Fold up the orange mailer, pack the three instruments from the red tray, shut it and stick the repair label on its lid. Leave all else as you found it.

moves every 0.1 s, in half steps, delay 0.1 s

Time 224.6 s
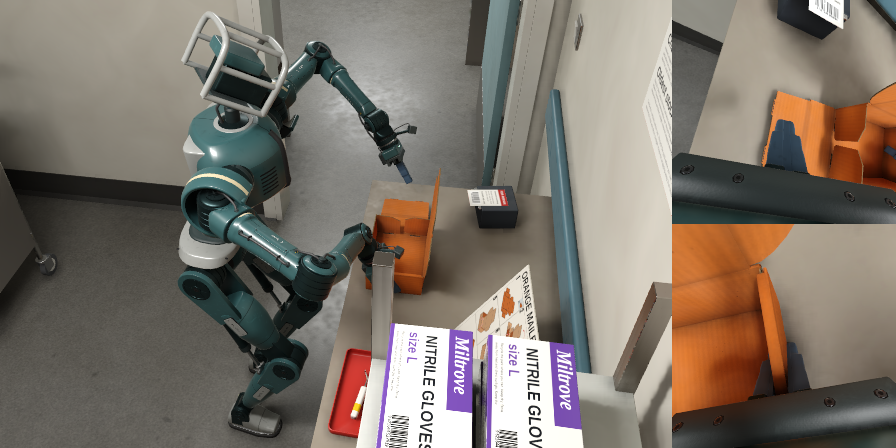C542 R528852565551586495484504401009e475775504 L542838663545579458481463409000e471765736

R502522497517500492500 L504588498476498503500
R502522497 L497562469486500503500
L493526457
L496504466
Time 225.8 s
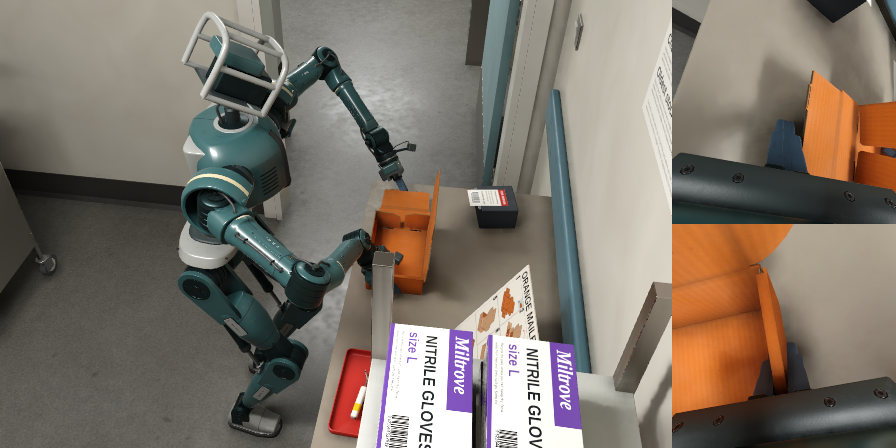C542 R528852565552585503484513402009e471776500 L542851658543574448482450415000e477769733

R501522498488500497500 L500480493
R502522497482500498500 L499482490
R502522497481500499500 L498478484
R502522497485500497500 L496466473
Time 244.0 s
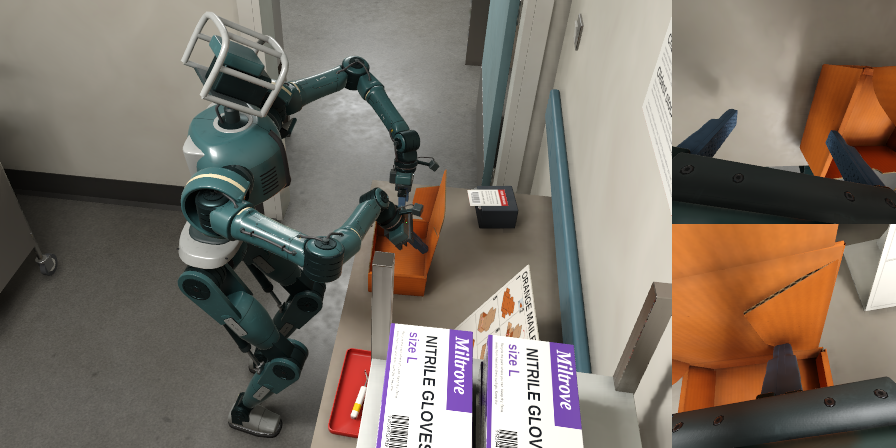C542 R546824575564576496494500400000e480767510 L535842636496597476480476405110e501767711

hold
hold
hold
R498502499
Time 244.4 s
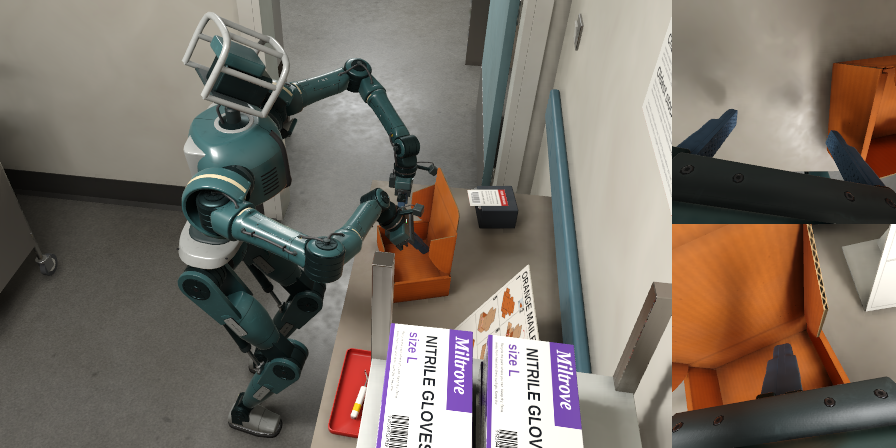C542 R546824575564577496494500400000e480767510 L535846637496598481481480404110e503767710

R491502496500498500500
R479502491500494500500
R468500491500488500500
R460500488500486500500
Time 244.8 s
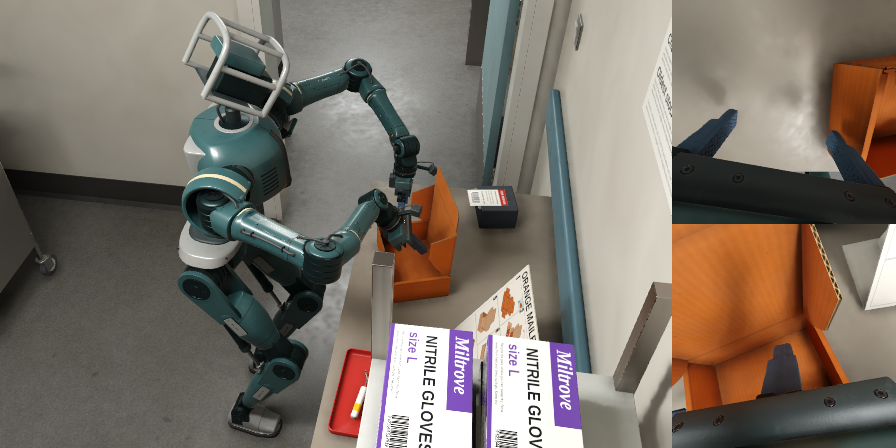C542 R544825574564577497496500400000e479766508 L535846637496598481481481404110e503767710

R459500482500484500500
R462502474500482500500
R470502466500482500500
R477502458500486500500
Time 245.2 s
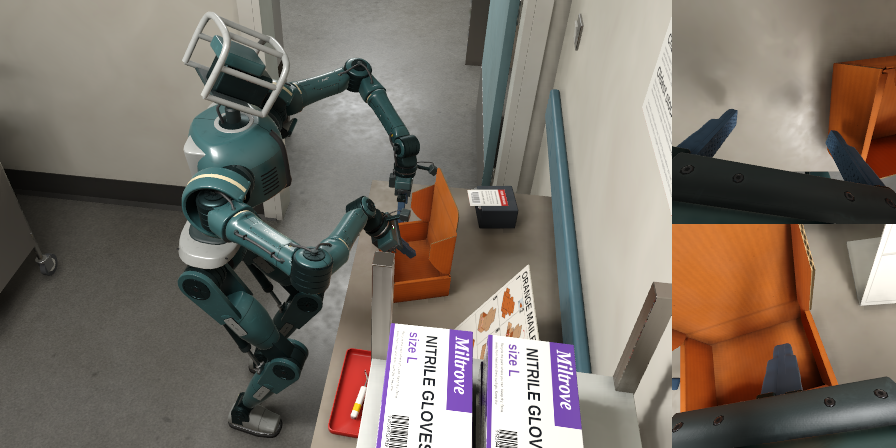C542 R536824570564576505508500400000e472766500 L535846637496598481481481404110e503767710

R486500452502492501500
R493498452502500501540
R496488463504514505540
R494478477508528510540
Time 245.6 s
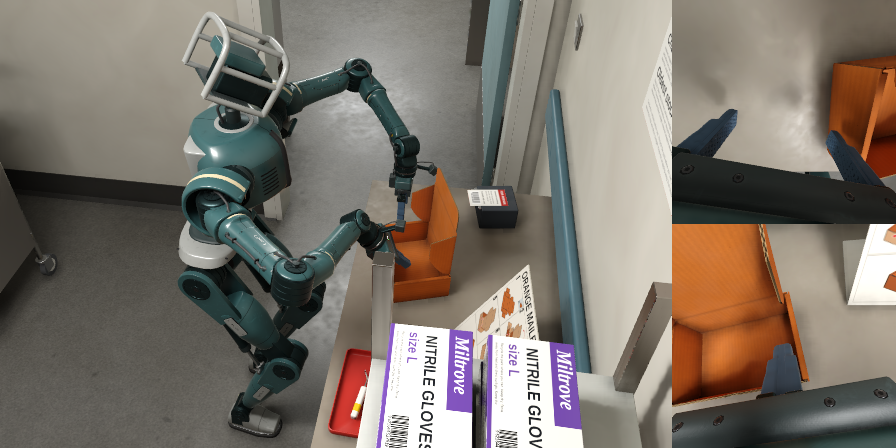C542 R533824561564576509514500401000e463765491 L535846637496598481481481404110e503767710

R491472484511534512537
R490472486511536512500
R490470486511536512500
R492472487511536512500e505478503
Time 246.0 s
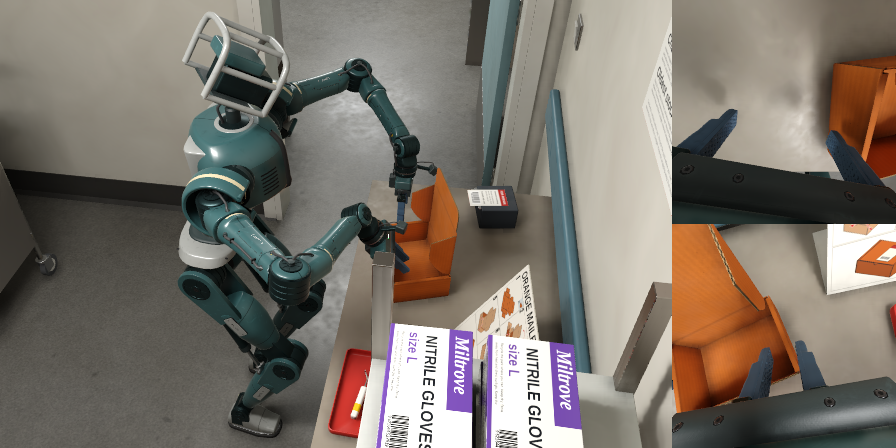C542 R531819556559581501492507401033e462762491 L535846637496598481481481404110e503767710

R492472487512534511500
R493472488511536509500
R495474489509536511500
R498476492511534512500
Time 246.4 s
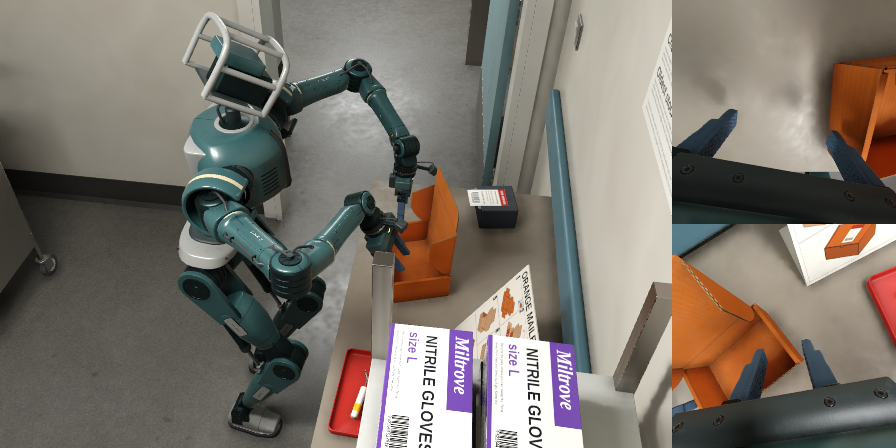C542 R529813554552585494466514407043e463759492 L535846637496598481481481404110e503767710

R502476494511534512500
R503476495511536512500
R507476500511536512500
R510478499511534512500
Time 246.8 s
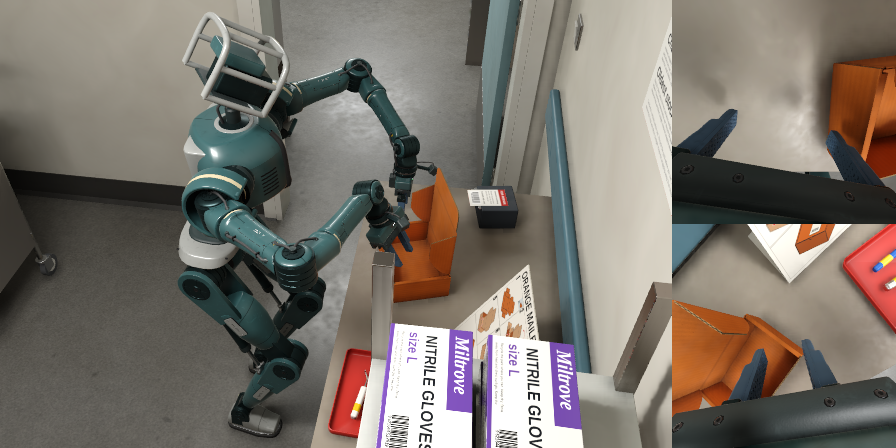C542 R530807552540591488439517422043e467756496 L535846637496598481481481404110e503767710

R513480502512534511500
R515482503512536511500
R517482507509536511500
R520482506509534511500
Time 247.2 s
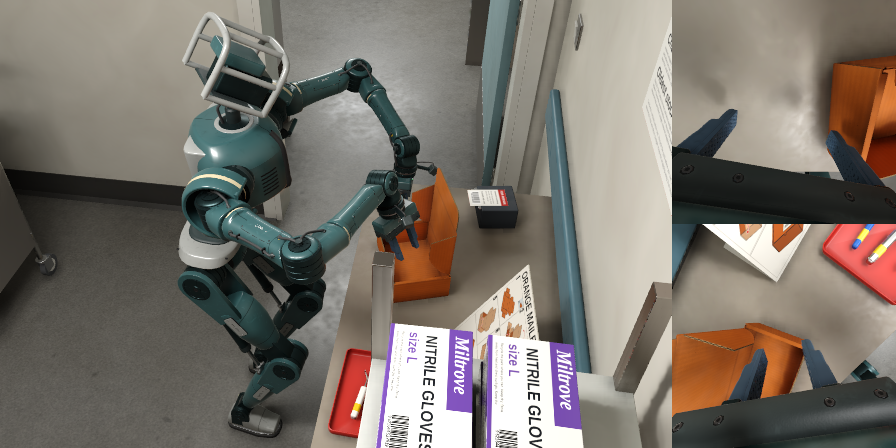C542 R532804553530594488422517439043e470754499 L535846637496598481481481404110e503767710

R522484507512534511500
R523484508512536511500
R524484511511536512500
R524482511509534511500
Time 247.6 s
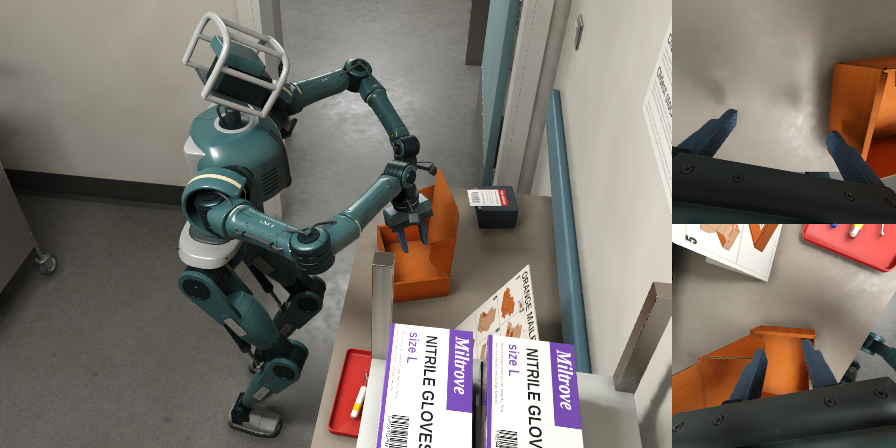C542 R536800554519598489408514462043e475753505 L535846637496598481481481404110e503767710

R522482510509534511500
R521484512512534511500
R522486514512536511500
R519488518511534509500
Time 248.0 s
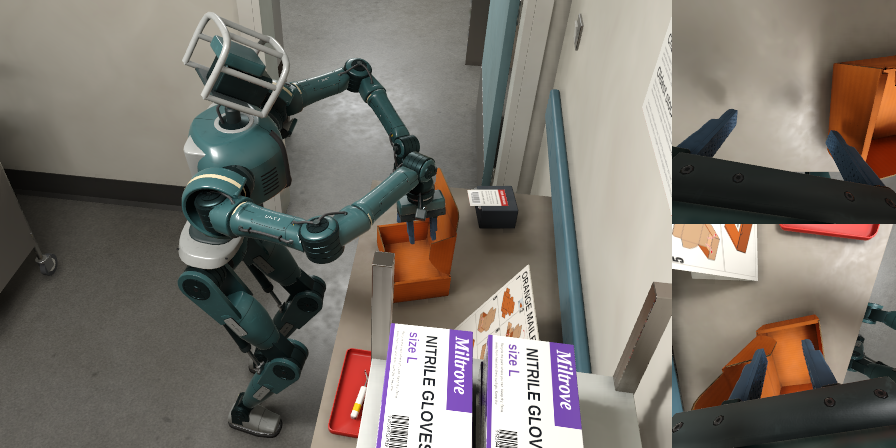C542 R541796557508599493401507487043e480752511 L535846637496598481481481404110e503767710

R522488532509530508500
R523488549507524507500
R522492575
R519496590502504501500
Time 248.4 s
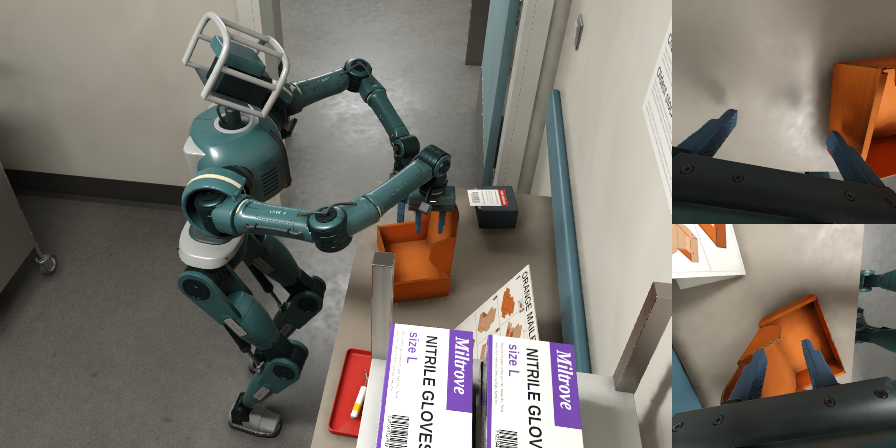C542 R545794563500600499400500510043e485752520 L535846637496598481481481404110e503767710

R510500567
hold
L501500498
R499500497500500500460
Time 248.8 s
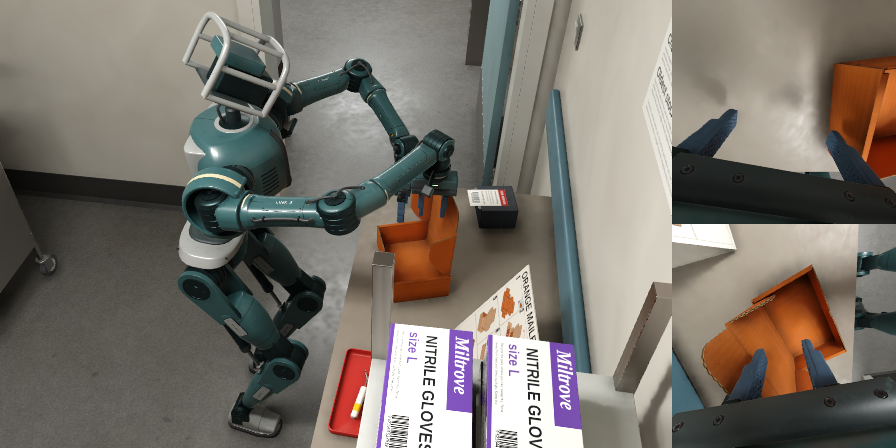C542 R548793576499600500401499512043e489751531 L535846637496598481481481404110e503767710

R500500500500500500460
R500500500500500500460
R501500498500500500467
hold
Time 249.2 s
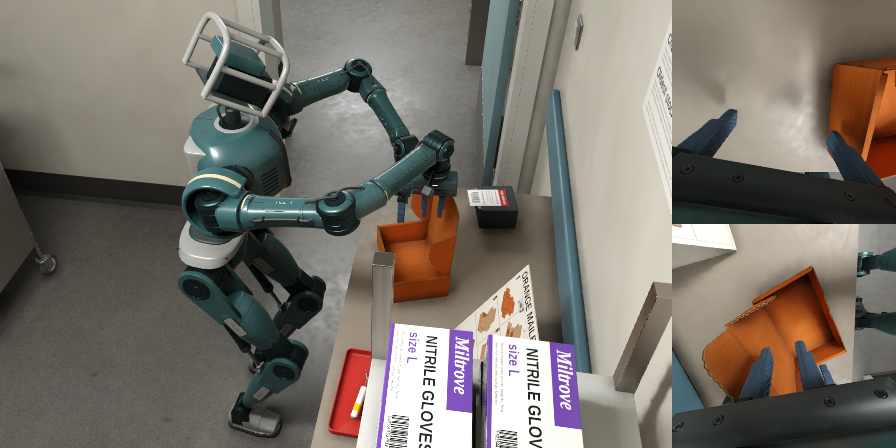C542 R548793576500600500401500512024e489751531 L535846637496598481481481404110e503767710

hold
hold
hold
hold
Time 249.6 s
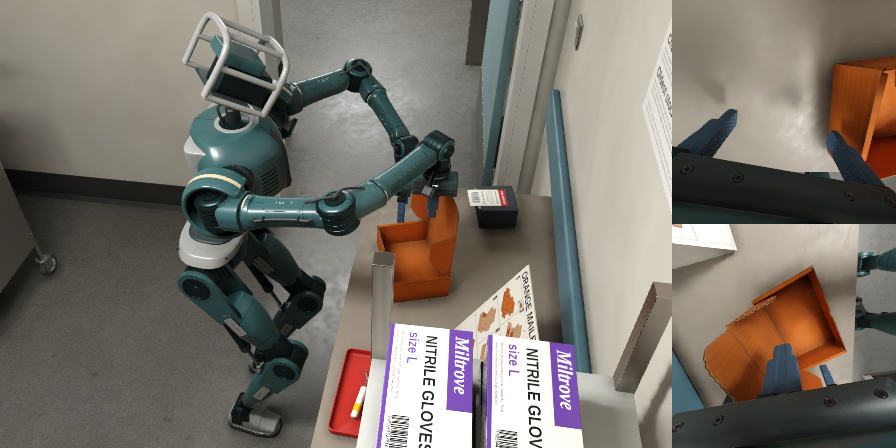C542 R548793576499600500401499512000e489751531 L535846637496598481481481404110e503767710

hold
hold
hold
R497498501 L497498501
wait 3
R490498464500502500540 L493472500503492488460
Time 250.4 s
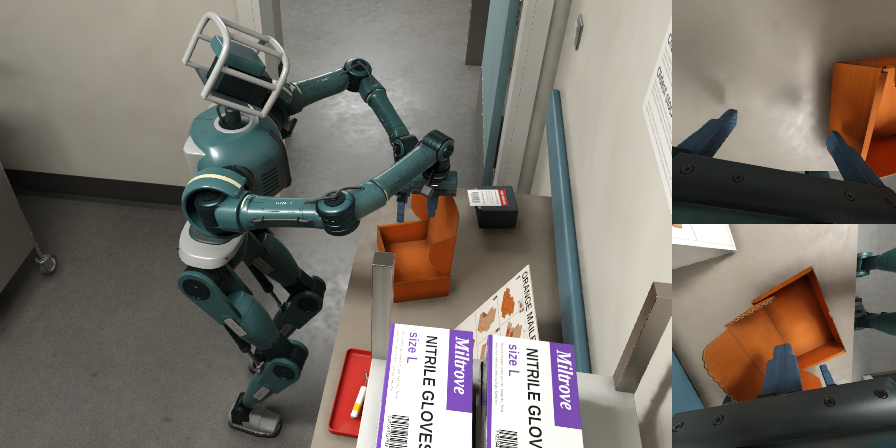C542 R548793576499600500401499512000e489751531 L535846637496598481481481404110e503767710

R480498429500504500540 L484446499507484476460
R475496408501508498540 L478436490510480471460
R476498417500508500536e466496432 L479448481510480471460
R487500448 L481464468510480471460
